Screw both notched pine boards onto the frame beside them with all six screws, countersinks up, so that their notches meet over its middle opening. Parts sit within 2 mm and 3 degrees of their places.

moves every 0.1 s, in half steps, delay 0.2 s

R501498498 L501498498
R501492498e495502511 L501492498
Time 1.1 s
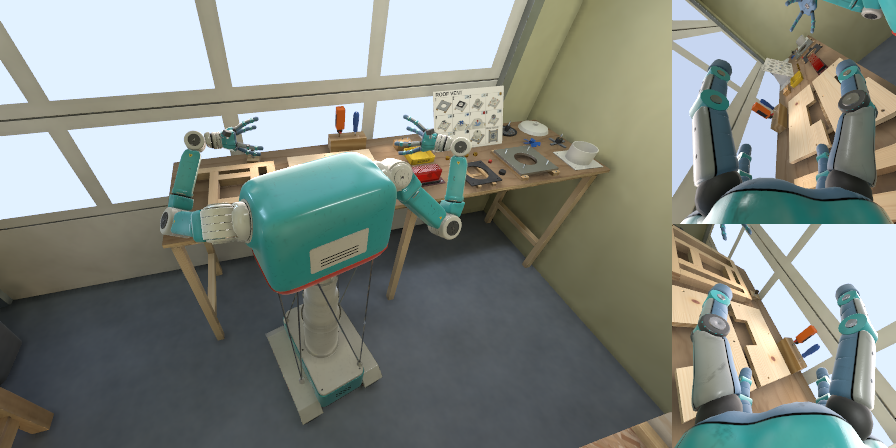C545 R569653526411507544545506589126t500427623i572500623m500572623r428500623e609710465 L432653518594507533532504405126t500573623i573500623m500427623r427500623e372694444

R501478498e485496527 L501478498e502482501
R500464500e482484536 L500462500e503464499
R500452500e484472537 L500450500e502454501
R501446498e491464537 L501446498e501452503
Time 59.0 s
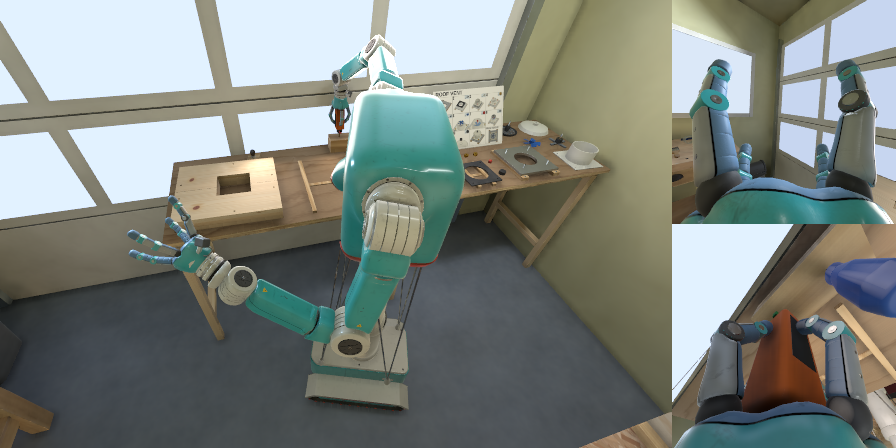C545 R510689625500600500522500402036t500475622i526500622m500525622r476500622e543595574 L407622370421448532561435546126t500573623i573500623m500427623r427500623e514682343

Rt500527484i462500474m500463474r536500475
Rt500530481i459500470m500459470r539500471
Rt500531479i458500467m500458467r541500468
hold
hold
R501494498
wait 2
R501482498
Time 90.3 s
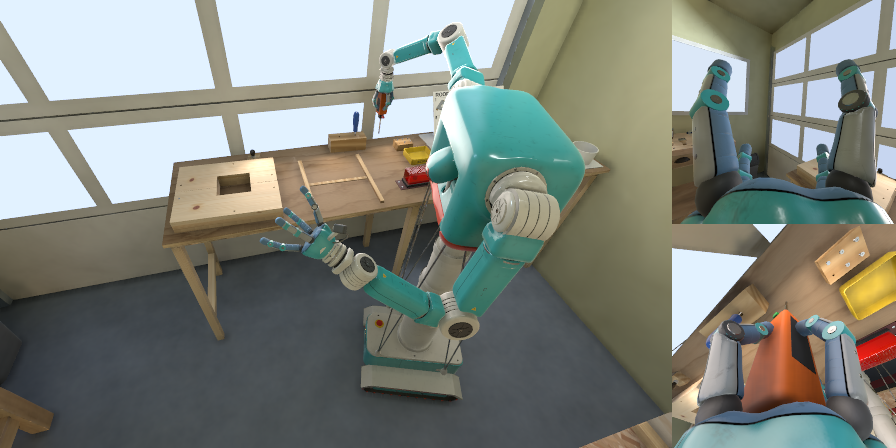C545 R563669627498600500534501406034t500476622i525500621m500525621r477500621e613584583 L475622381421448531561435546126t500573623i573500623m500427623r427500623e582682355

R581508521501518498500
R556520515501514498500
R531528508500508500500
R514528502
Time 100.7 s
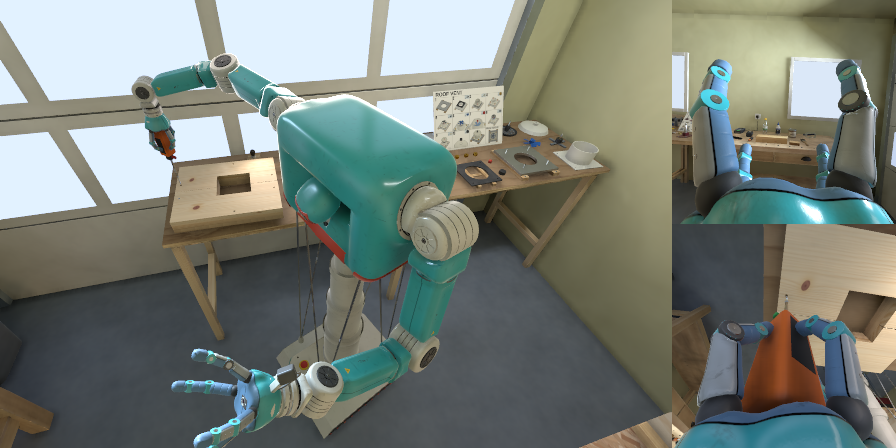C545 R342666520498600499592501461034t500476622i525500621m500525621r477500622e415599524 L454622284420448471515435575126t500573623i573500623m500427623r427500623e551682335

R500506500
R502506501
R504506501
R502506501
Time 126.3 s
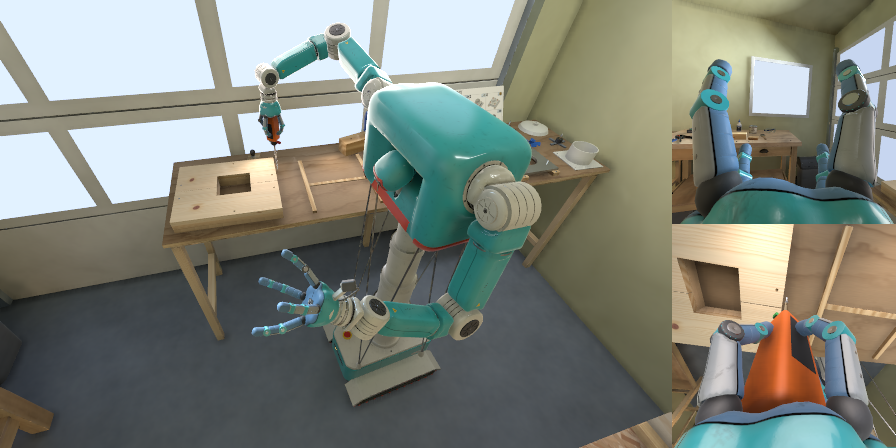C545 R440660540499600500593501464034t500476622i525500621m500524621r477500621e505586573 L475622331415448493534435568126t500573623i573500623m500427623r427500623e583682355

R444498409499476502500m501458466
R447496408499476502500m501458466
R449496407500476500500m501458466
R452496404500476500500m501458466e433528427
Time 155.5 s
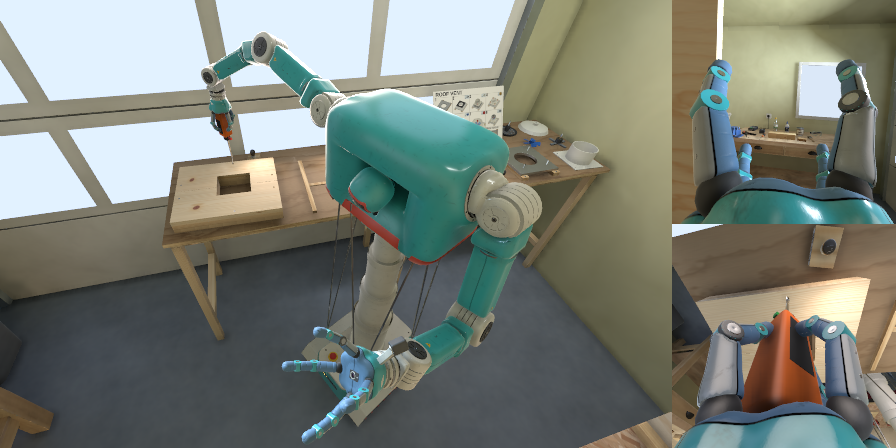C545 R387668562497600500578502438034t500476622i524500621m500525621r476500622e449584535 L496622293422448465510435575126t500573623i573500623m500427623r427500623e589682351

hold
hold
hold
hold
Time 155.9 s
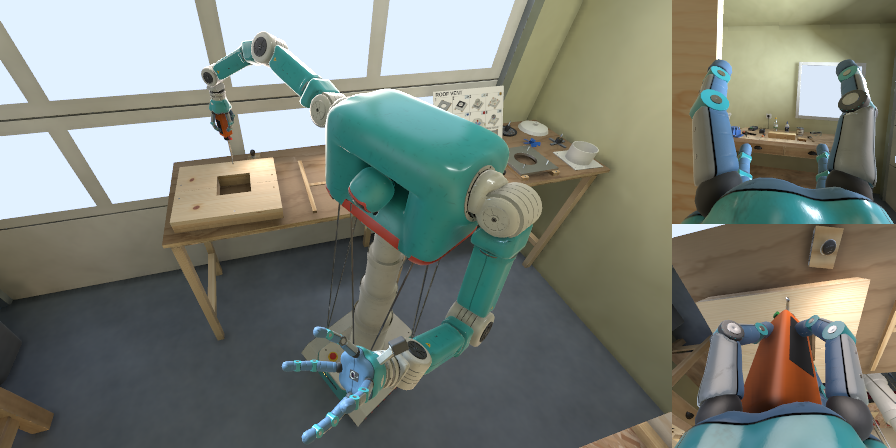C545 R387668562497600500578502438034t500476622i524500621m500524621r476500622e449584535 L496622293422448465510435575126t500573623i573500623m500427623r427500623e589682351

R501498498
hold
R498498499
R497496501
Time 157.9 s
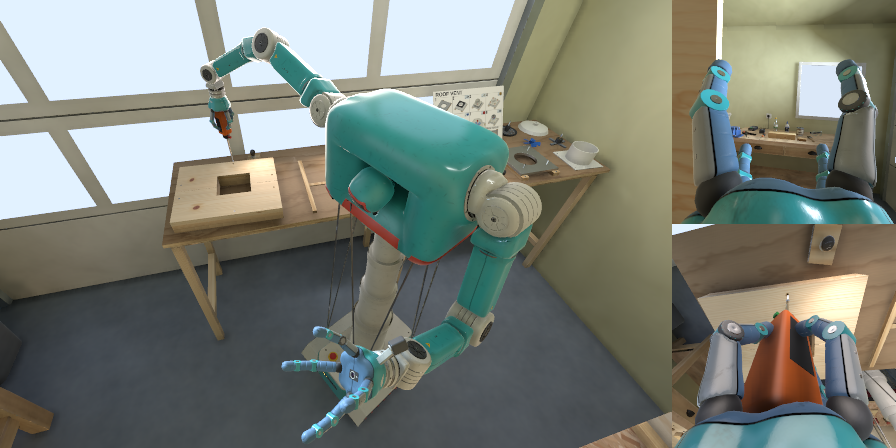C545 R387665560497600500578502438034t500476622i524500621m500524621r476500622e450582535 L496622293422448465509435575126t500573623i573500623m500427623r427500623e589682351

R499506497
R500506500
R502506501
R502506501
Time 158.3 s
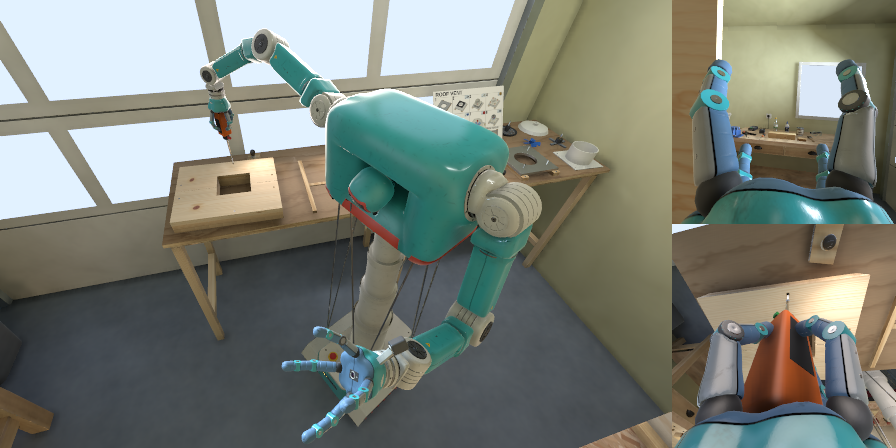C545 R387667560497600500578502438034t500476622i524500621m500524621r476500622e450583535 L496622293422448465509435575126t500573623i573500623m500427623r427500623e589682351

R502506501
R502506501
R502508501
R502508501
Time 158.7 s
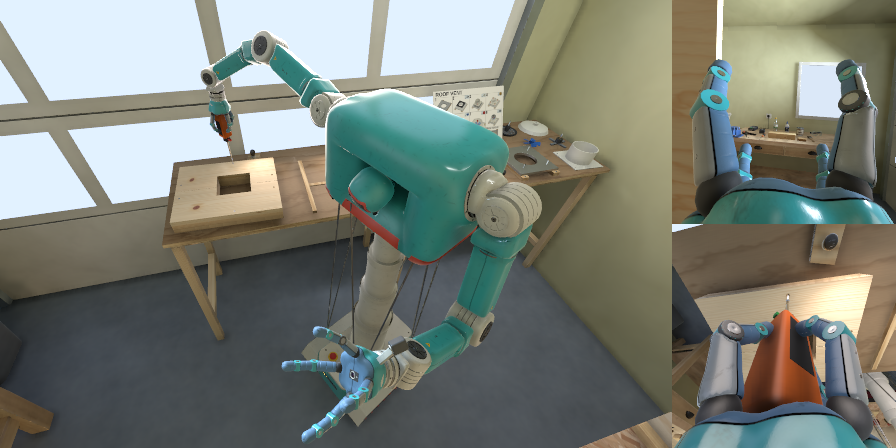C545 R387669560497600500578502437034t500476622i524500621m500524621r476500622e449584535 L496622293422448465509435575126t500573623i573500623m500427623r427500623e589682351

R502506501
R502506501
R500506500
R500508500
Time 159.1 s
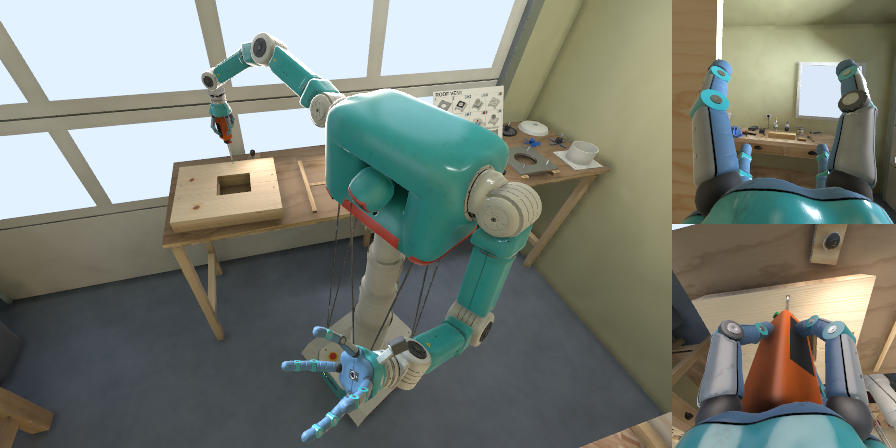C545 R387671560497600500578502437034t500476622i524500621m500524621r476500622e449585535 L496622293422448465509435575126t500573623i573500623m500427623r427500623e589682351

R503506499
R503502499
hold
Rt500529483i459500467m500458465r541500469
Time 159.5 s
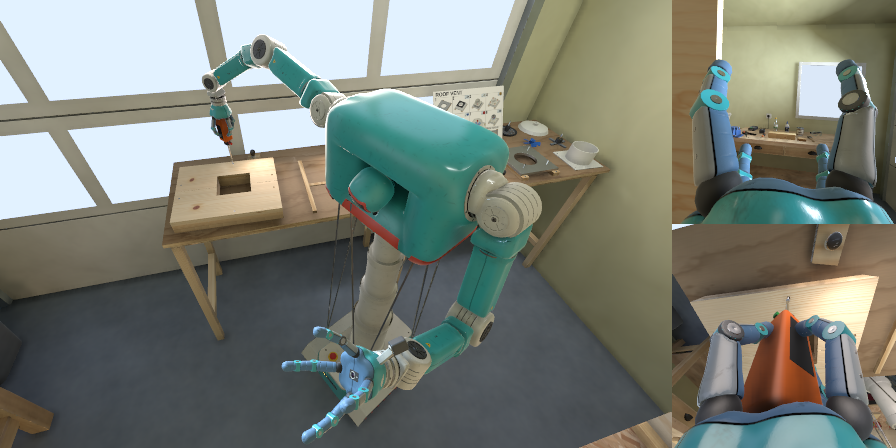C545 R387673560497600500578502437034t500476622i524500621m500525621r476500622e448586535 L496622293422448465509435575126t500573623i573500623m500427623r427500623e589682351

hold
hold
R500508500
R500512500
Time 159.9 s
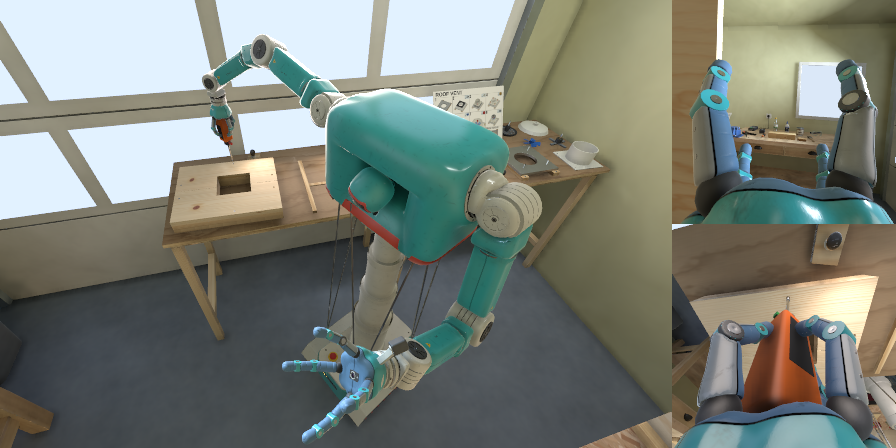C545 R387673560497600500578502438034t500476622i525500621m500524621r476500622e448586535 L496622293422448465509435575126t500573623i573500623m500427623r427500623e589682351

R503518499
R503524499
R503528499
R501532498t500531479i459500470m500459469r541500467
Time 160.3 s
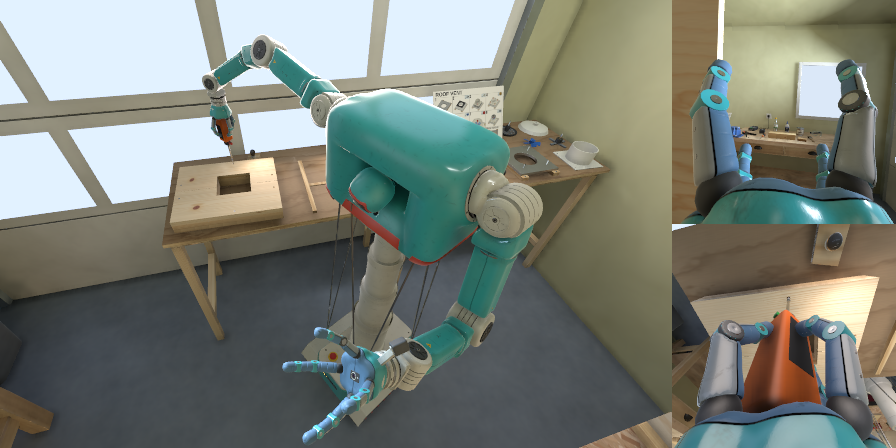C545 R387673560496600500578503438034t500476622i525500620m500524621r476500622e448587535 L496622293422448465510435575126t500573623i573500623m500427623r427500623e589682351

R503534499
R503534499
R503536499
R503536499
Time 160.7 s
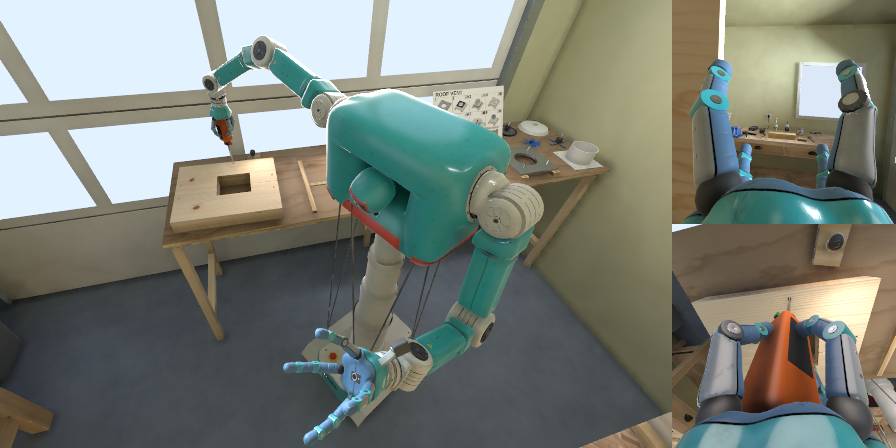C545 R387674560496600501578504438034t500476621i525500620m500524621r476500622e448587535 L497623292422448465510435575126t500573623i573500623m500427623r427500623e589682351

R503536499
R503538499
hold
hold
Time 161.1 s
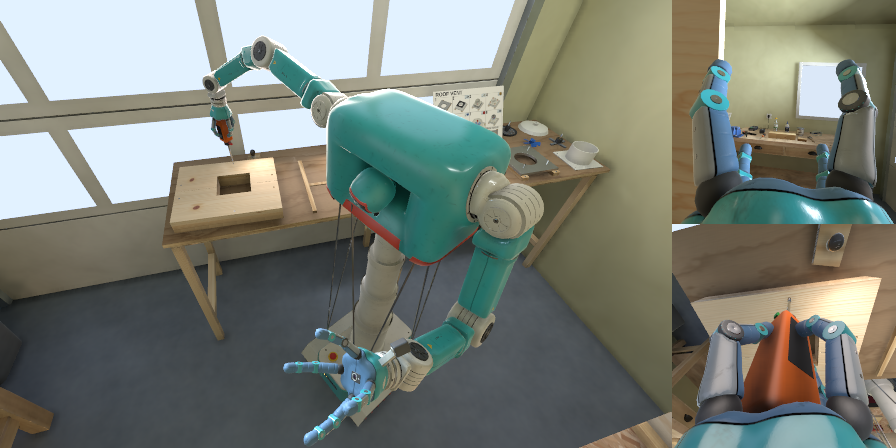C545 R387674560496600501578504438034t500476621i525500620m500524621r476500621e448588535 L497623292422448465510435575126t500573623i573500623m500427623r427500623e589682351

R503538499
R503538499
R503538497497500497500
R503538499
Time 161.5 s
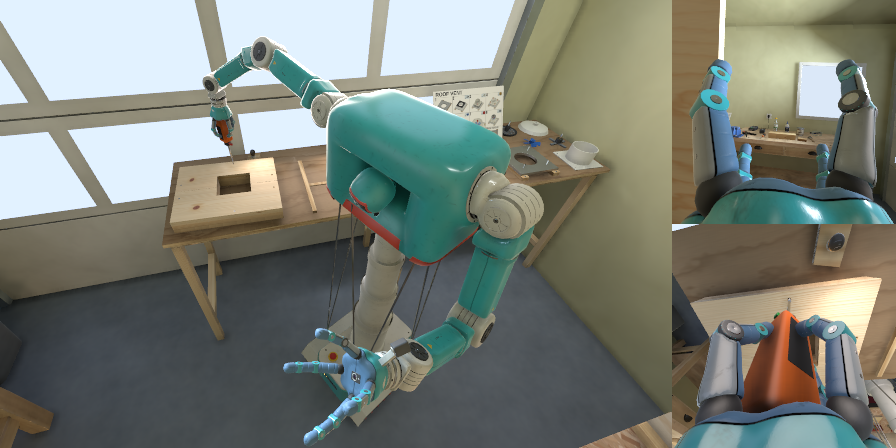C545 R387674560496600501578504438034t500476621i525500620m500524620r476500621e448588535 L497623292422448465510435575126t500573623i573500623m500427623r427500623e589682351

R503538499
hold
R503538497
hold
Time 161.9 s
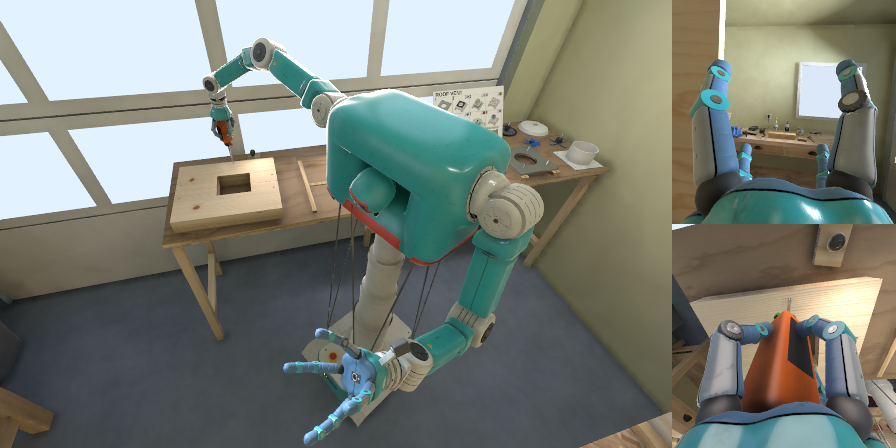C545 R387675560496600500578503438034t500476621i525500620m500524620r476500621e447589535 L497623292422448465510435575126t500573623i573500623m500427623r427500623e589682351

R503538499
R503540499
hold
hold
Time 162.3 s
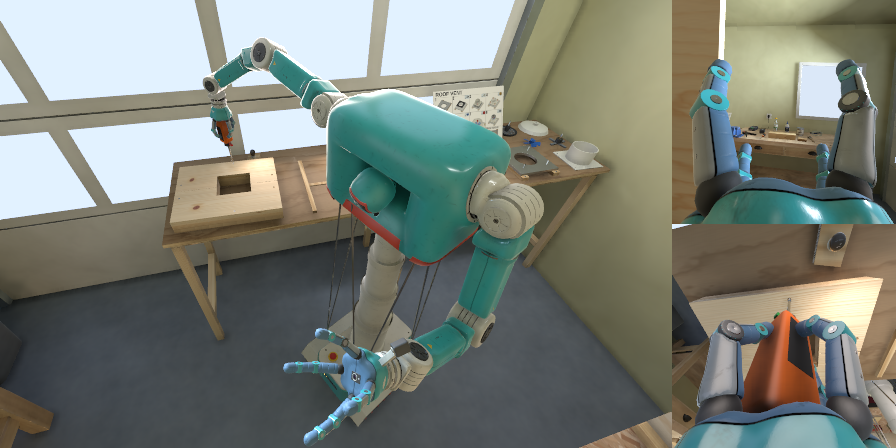C545 R387675560496600500578503438034t500476621i525500620m500524620r476500621e447589535 L497623292422448465510435575126t500573623i573500623m500427623r427500623e589682351

hold
R503538499
R503538499
R503538497
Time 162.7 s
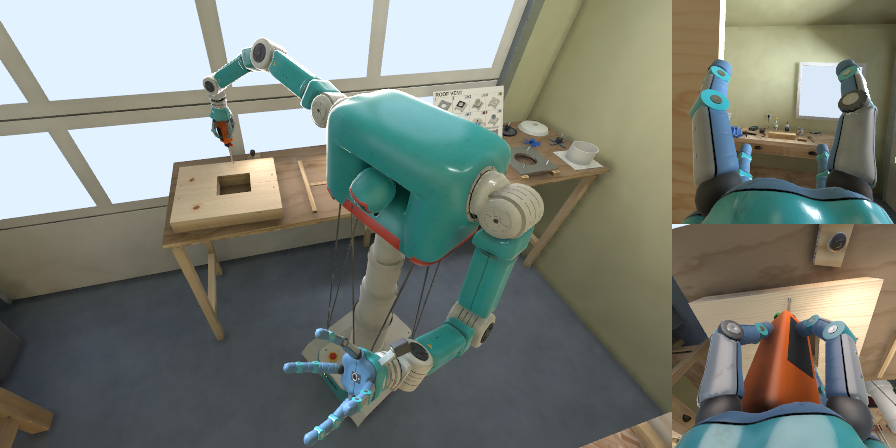C545 R387676560496600500579503438034t500476621i525500620m500524620r476500621e447589535 L497623292422448465510435575126t500573623i573500623m500427623r427500623e589682351

R503538497
R503538499
R503538499
R503538499
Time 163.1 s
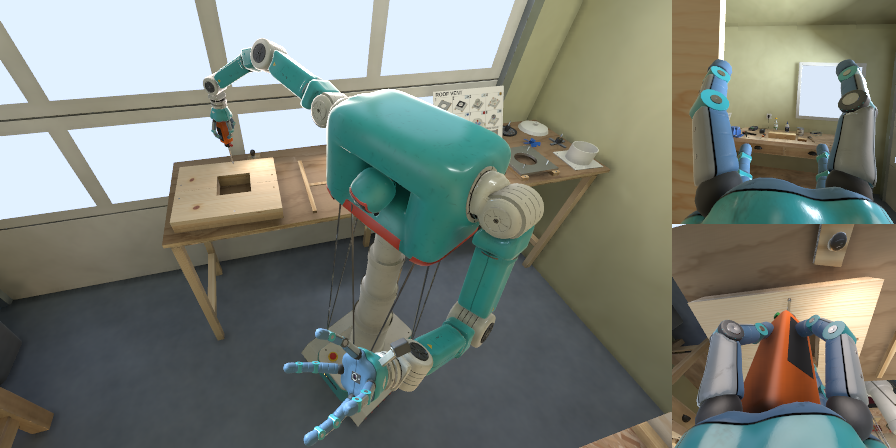C545 R387676560496600500579503438034t500476621i525500620m500524620r476500621e447589535 L497623292422448465510435575126t500573623i573500623m500427623r427500623e589682351

R503538499
R504538499
R504538499
R503538499
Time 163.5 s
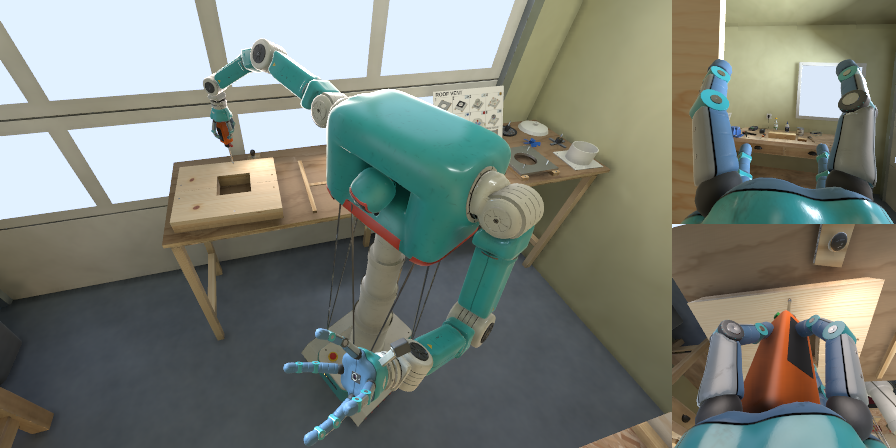C545 R386676560496600500579503438034t500476621i525500620m500524620r476500621e447590535 L497623292422448465510435575126t500573623i573500623m500427623r427500623e589682351

hold
R503538497
R503538497
R503538499
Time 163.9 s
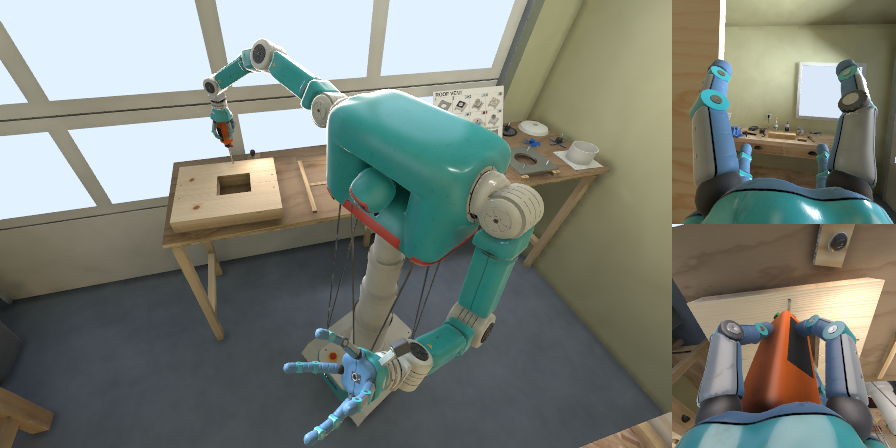C545 R387677560496600500579503438034t500476621i525500620m500524620r476500621e447590535 L497623292422448465510435575126t500573623i573500623m500427623r427500623e589682351

hold
R503538499
R503540499
hold
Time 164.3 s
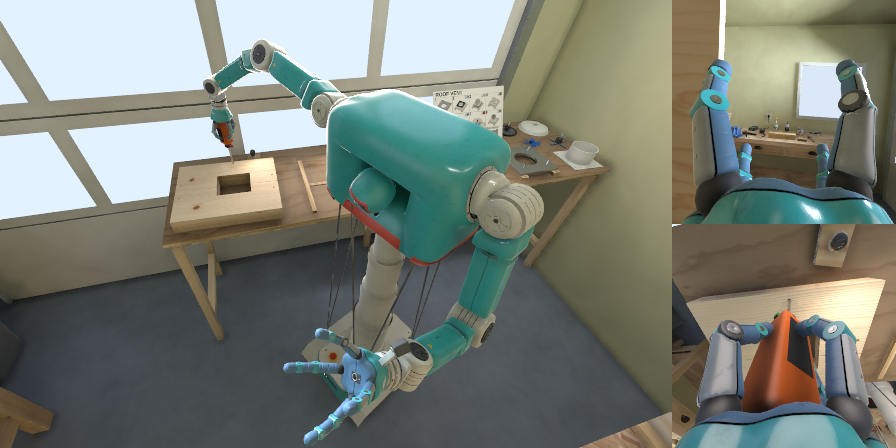C545 R387677560496600500579503439034t500476621i525500620m500524620r476500621e447590535 L497623292422448465510435575126t500573623i573500623m500427623r427500623e589682351

hold
hold
hold
hold
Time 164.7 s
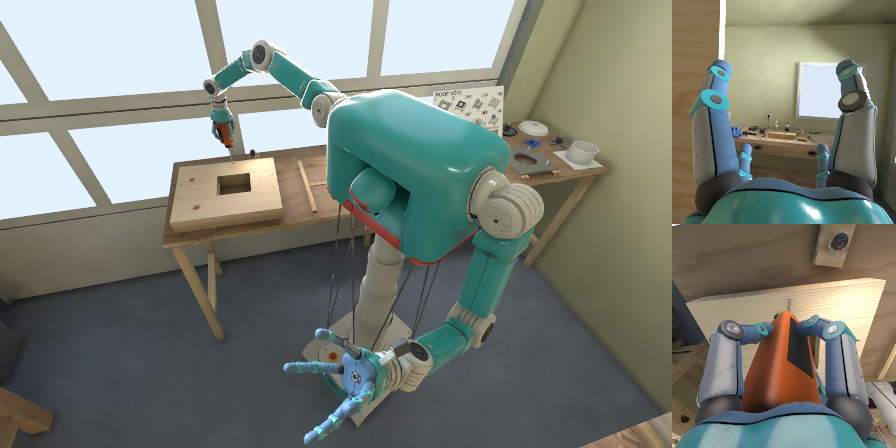C545 R387677560496600500579503439034t500476621i525500620m500524620r476500621e447590535 L497623292422448465510435575126t500573623i573500623m500427623r427500623e589682351

hold
R503538499
hold
R503538497
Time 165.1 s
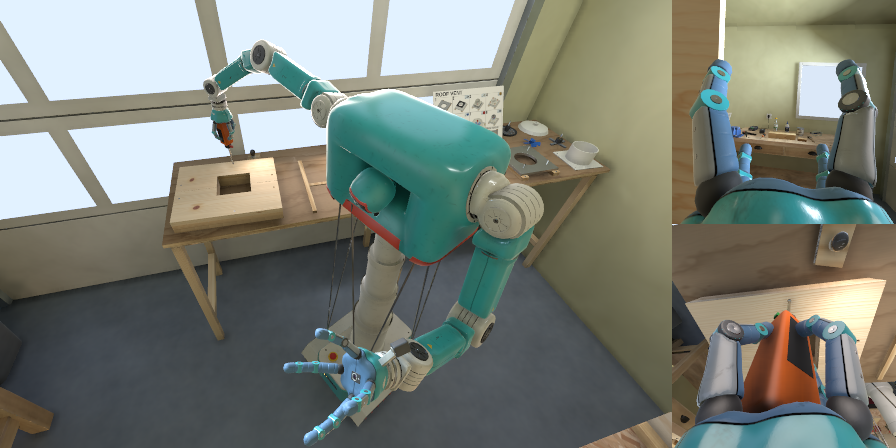C545 R387678560496600500579503439034t500476621i525500620m500524620r476500621e447590535 L497623292422448465510435575126t500573623i573500623m500427623r427500623e589682351

R503540497
hold
hold
hold
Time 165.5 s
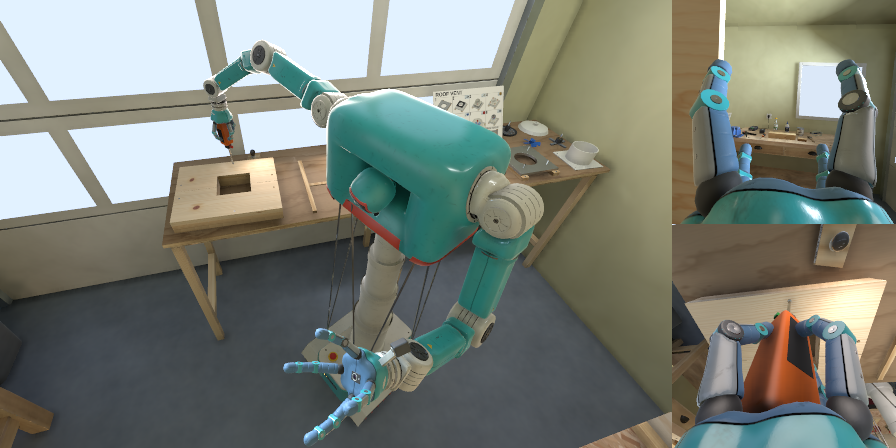C545 R386678560496600500579503439034t500476621i525500620m500524620r476500621e447591535 L497623292422448465510435575126t500573623i573500623m500427623r427500623e589682351

R503538499
hold
hold
R503520499
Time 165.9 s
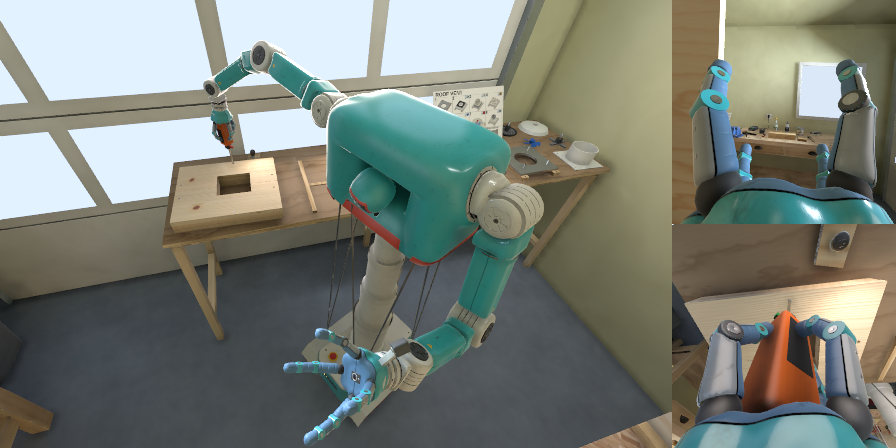C545 R386678560496600500579503439034t500476621i525500620m500524620r476500621e447591535 L497623292422448465510435575126t500573623i573500623m500427623r427500623e589682351

R503498499499502497500
R504472495
R510448488499502502500
R530446470497500503500
